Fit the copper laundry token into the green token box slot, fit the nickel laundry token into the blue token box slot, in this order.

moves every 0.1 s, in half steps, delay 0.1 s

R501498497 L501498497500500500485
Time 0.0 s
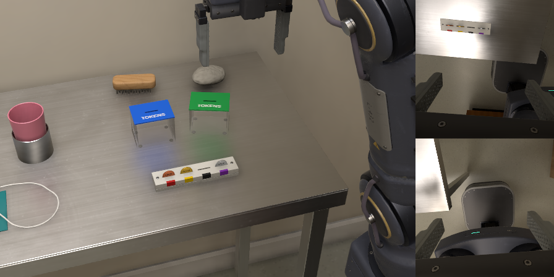C540 R592622478500600500596500528110e659559437 L512623445500600500596500528110e542562372

L496508499500494500500
L484522501500486500470
R504500499 L467540502500472500500
L455554504500458500460
L453560505500448500465
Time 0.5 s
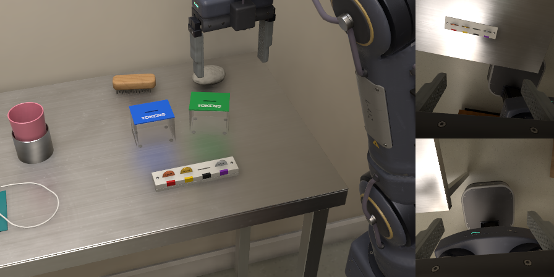C540 R592622478500600500596500528110e659559437 L507629445500600500591500542092e542561375

L455558504501444502465
L457554504501444502500
L463548504501446502478
L466548505501444502500
L465552503501442502489
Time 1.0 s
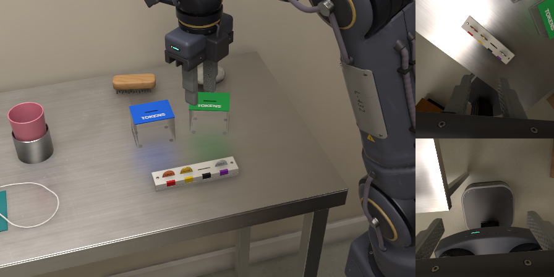C540 R592622478500600500596500528110e659559437 L495644447500600500559500581034e537562384

L467554502500442500500
L470552504500444500500
L470556504503444501500
L472560503501444502500
L473568502500446500500
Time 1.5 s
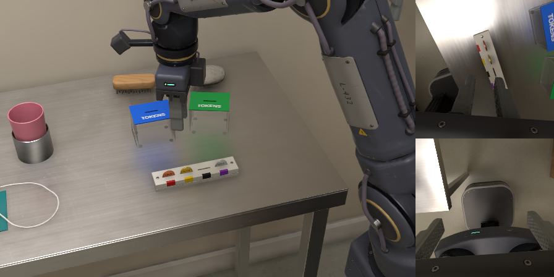C540 R592622478500600500596500528110e659559437 L486660448500600500510500600024e532564394

L474572504501450502500
L481562500501460502500
L489546499501472502500
L496524499501486502500
L502510499
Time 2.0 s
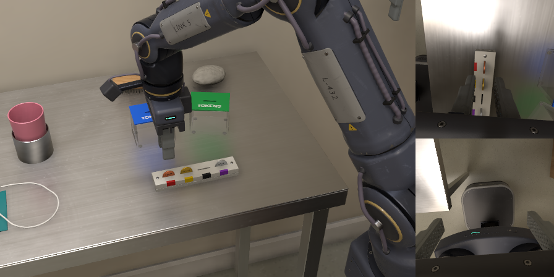C540 R592622478500600500596500528110e659559437 L480676449500600499473501596024e525569405

L502500499502500499500
L502498499
hold
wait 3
L503496497
L505496496
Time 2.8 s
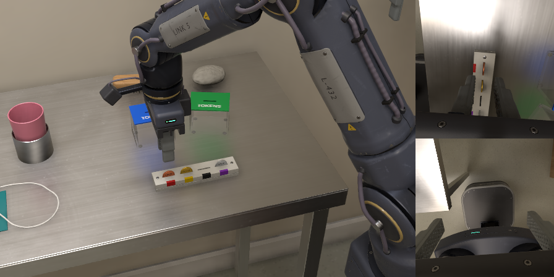C540 R592622478500600500596500528110e659559437 L480677449500600500472500596024e525570405

hold
hold
L502500499
L502514499
L504532499
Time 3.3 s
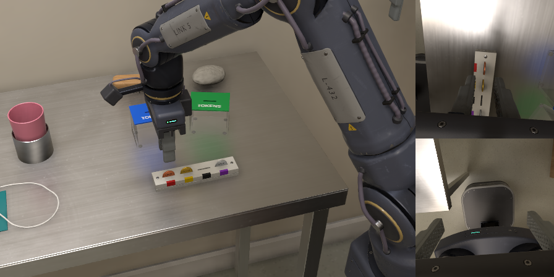C540 R592622478500600500596500528110e659559437 L481677449500600500472500596024e525570405

L504544499
L504548499
L501538497
L502526499
L502510499
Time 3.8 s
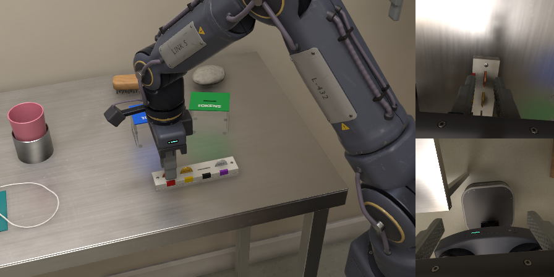C540 R592622478500600500596500528110e659559437 L481688449500600500472500596024e521573410

hold
hold
L502498499498500501476
hold
hold
hold
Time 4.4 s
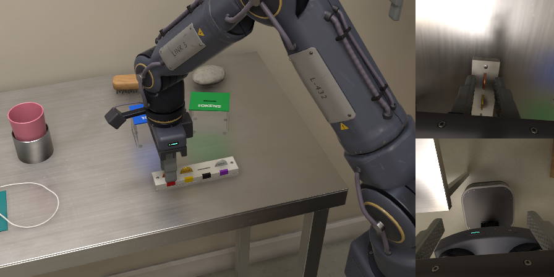C540 R592622478500600500596500528110e660559437 L481689449500600499472501596024e521574411

hold
hold
hold
hold
L502484499
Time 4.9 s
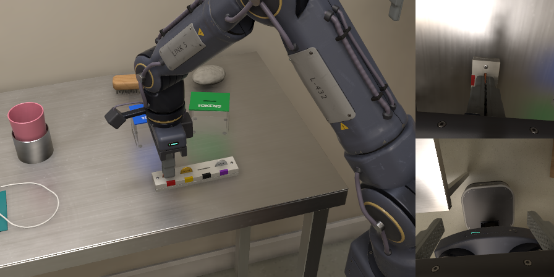C540 R592622478500600500596500528110e659559437 L481689449500600499472501596001e521574411

L502468499
L504446501503504501500
L507430508503508501500
L516420530500512500500
L529424558500518500500
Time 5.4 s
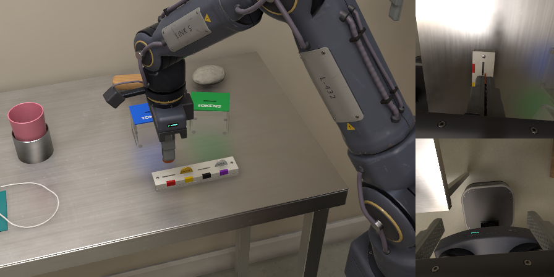C540 R592622478500600500596500528110e660559437 L482677451499600500476500597001e524570407

L539448582500522500500
L544478591500524500500
L549494598500524500500
L549498598500522500500
L546504596500520500500
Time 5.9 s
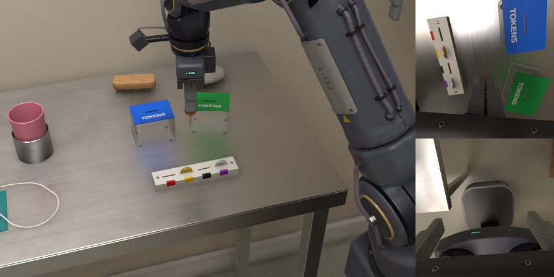C540 R592622478500600500596500528110e659559437 L493668474500600500497500600001e527570413

L541510586502516499500
L531516562502510499500
R501498497 L519516534
L509510516501502502500
L504504505
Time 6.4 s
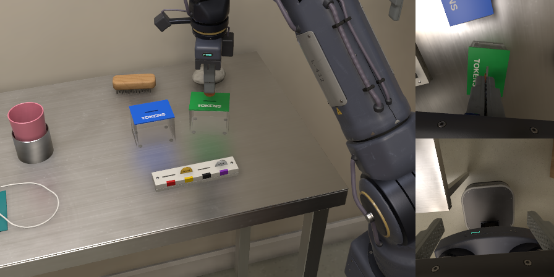C540 R592622478500600500596500528110e660559437 L500671491500600500507500600001e528576426

hold
L502498499502500499500
hold
hold
hold
L501502497
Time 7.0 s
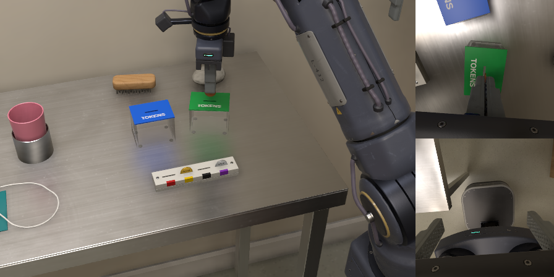C540 R592622478500600500596500528110e659559437 L501672491500600501507499600001e528577427

L501508497498498501500
L501510496497498499500
L501510497
L501510497
L504510499
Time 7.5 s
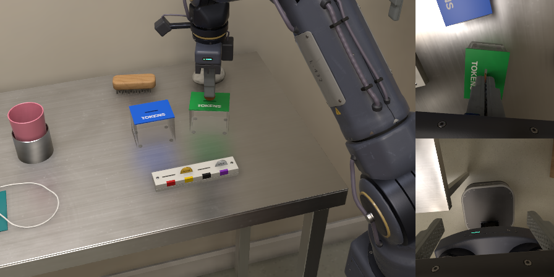C540 R592622478500600500596500528110e659559437 L500674491500600500506500600001e528578428

L504510499
L501510497
L501508497
L502506499
hold
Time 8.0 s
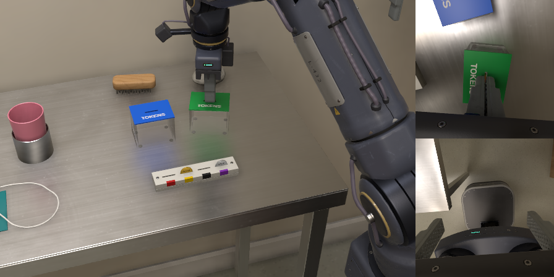C540 R592622478500600500596500528110e659559437 L500677491500600500506500600001e527578429

L501498497
hold
hold
hold
L502498499500500500523
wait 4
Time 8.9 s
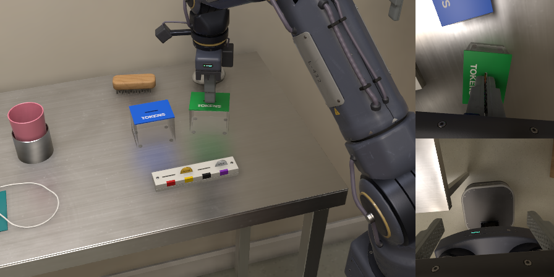C540 R592622478500600500596500528110e659559437 L500677491500600500506500600008e527579429

hold
hold
hold
hold
hold
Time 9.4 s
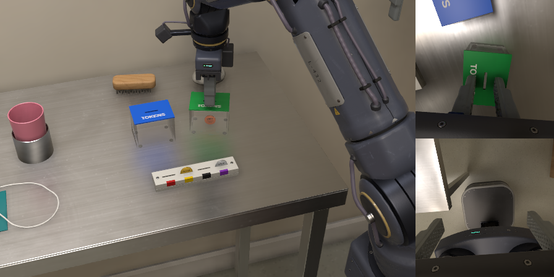C540 R592622478500600500596500528110e659559437 L500677491500600500506500600024e527579429

hold
L504478492501498502500
L505462482501496502500
L509460451500488500500
L514472420500478500500
L516486402500472500500
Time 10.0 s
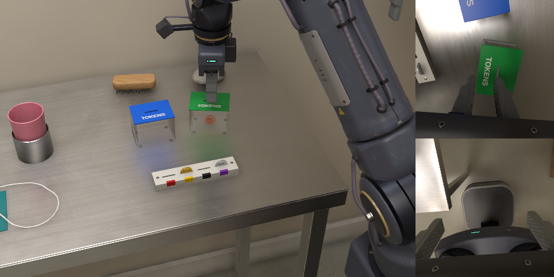C540 R592622478500600500596500528110e659559437 L501671484500600500500500600024e529574424

L518498395500470500500
L516512400500470500500
L515524411500474500500
L511526437500484500500
L508522460500492500500
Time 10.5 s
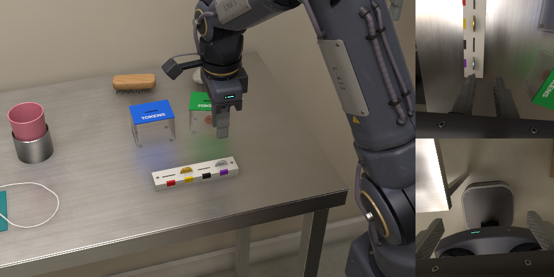C540 R592622478500600500596500528110e659559437 L505674459500600500475500597024e533566406

L503512482
L502504493498498501500
L501500497
hold
hold
hold
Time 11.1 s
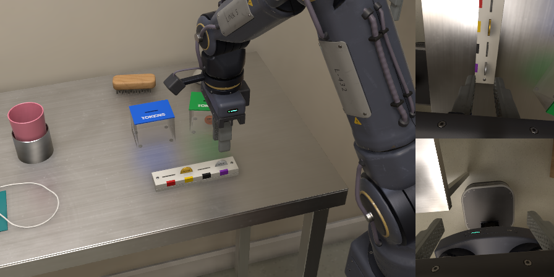C540 R592622478500600500596500528110e659559437 L505676456499600500472500596024e533565404

L504514501
L504532501
L503546501
L502546499
L502536499e482516521
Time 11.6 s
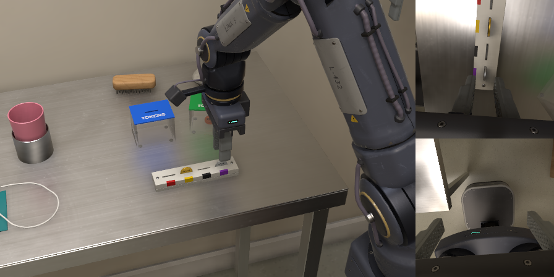C540 R592622478500600500596500528110e659559437 L505684456500600500472500596024e531567408

L502524499e485512511
L501512497502500499500e492506507
hold
hold
L502496499500500500476
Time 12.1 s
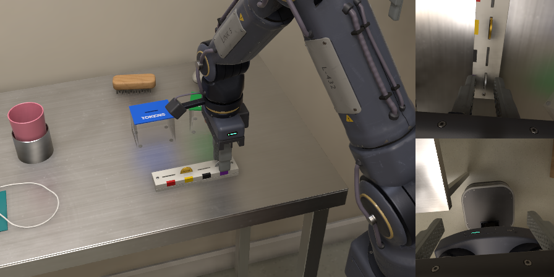C540 R592622478500600500596500528110e659559437 L506689456500600500473500596024e528569412

hold
hold
hold
hold
hold
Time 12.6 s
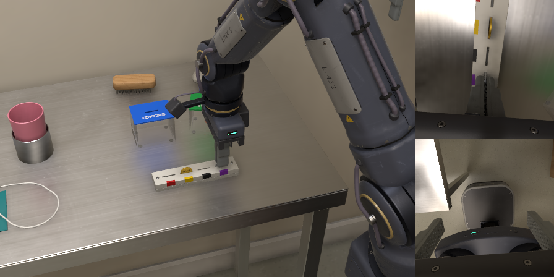C540 R592622478500600500596500528110e659559437 L506689456500600500473500596001e528569412

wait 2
L502486499
L502470499
L500450500
L495434504
L478424518
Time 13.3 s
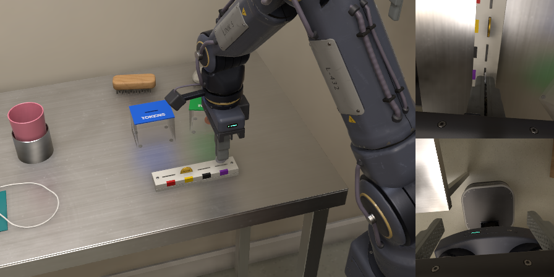C540 R592622478500600500596500528110e659559437 L505683456500600500473500596001e530567408

L458426533
L436446548
L424476558
L416492565
L419500562
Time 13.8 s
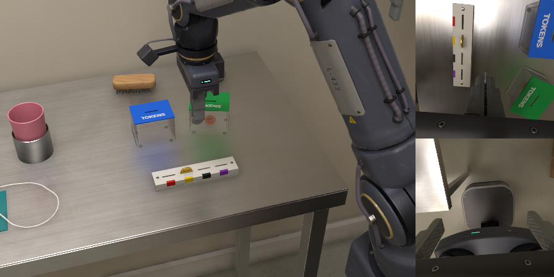C540 R592622478500600500596500528110e659559437 L492668467500600500473500596001e529569410

L423506559
L433512552
L452516539
L471516522
L486508509
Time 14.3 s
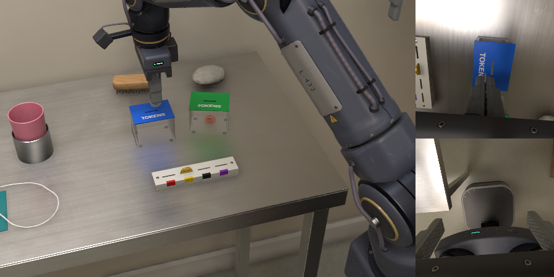C540 R592622478500600500596500528110e659559437 L473670482501600500473500596001e520582426

L497502503
hold
hold
hold
L503500497
L505504496498498501500
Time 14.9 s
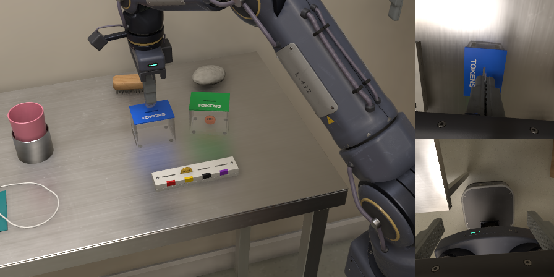C540 R592622478500600500596500528110e659559437 L471672483500600500473500596001e519584428

L505508496
L504510499
L502508499
L502508499
L503510497
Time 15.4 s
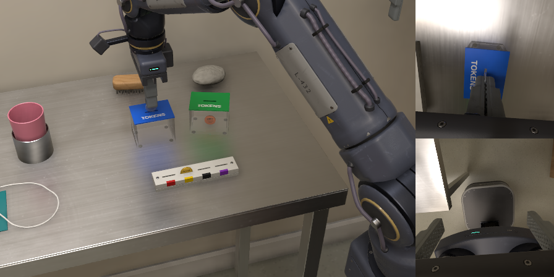C540 R592622478500600500596500528110e659559437 L472674483500600499472501596001e519584428

L503510497
L502508499
L502506499
hold
hold
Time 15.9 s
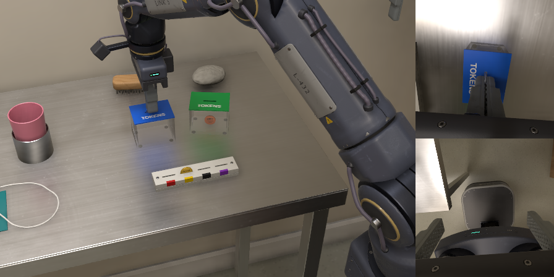C540 R592622478500600500596500528110e659559437 L472677483500600499472501596001e518585429

L501498497501500502523
hold
L504498499500500500500
hold
hold
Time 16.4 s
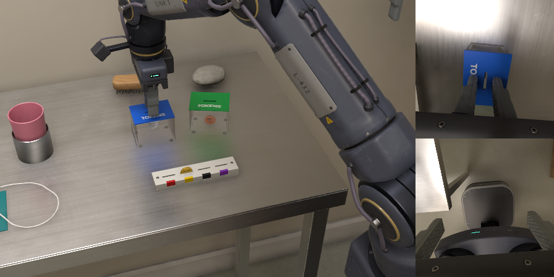C540 R592622478500600500596500528110e659559437 L472677483500600499472500596024e518585429

hold
hold
hold
hold
L501476497
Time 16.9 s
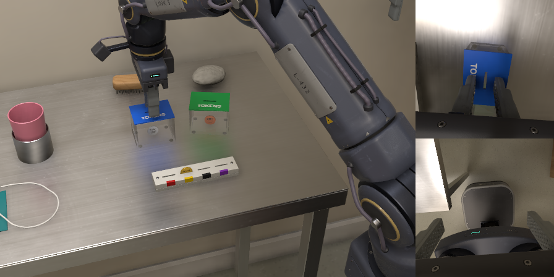C540 R592622478500600500596500528110e659559437 L472677483500600499472500596024e518585429

L505452496
L514424491
L525410486
L535408478
L542418476
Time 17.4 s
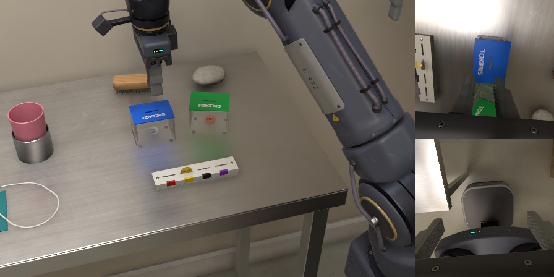C540 R592622478500600500596500528110e659559437 L475661481500600500472500596024e522579424

L537438477
L524462484
L512480492
hold
hold
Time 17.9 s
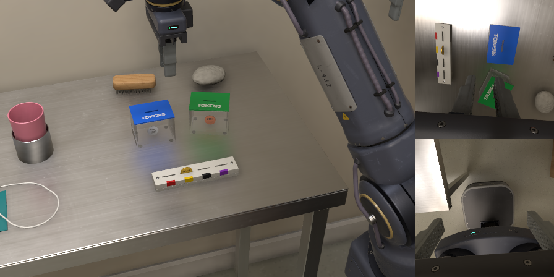C540 R592622478500600500596500528110e659559437 L481650477500600500472500596024e527572416

hold
hold
hold
hold
hold
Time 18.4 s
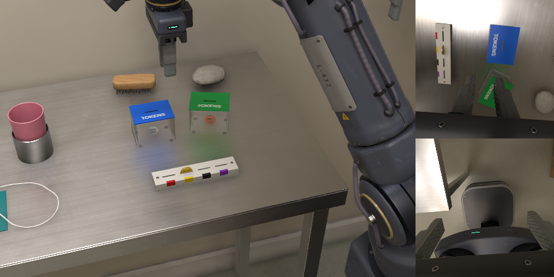C540 R592622478500600500596500528110e659559437 L481650477500600499472501596024e527572416

hold
hold
hold
hold
hold
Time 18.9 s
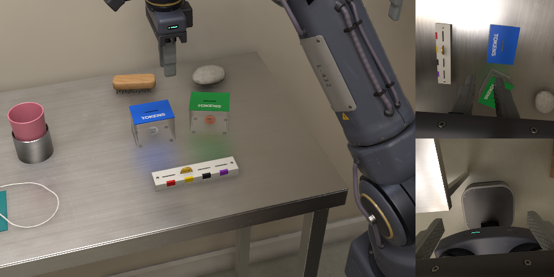C540 R592622478500600500596500528110e659559437 L481650477500600499472501596024e527572416

done
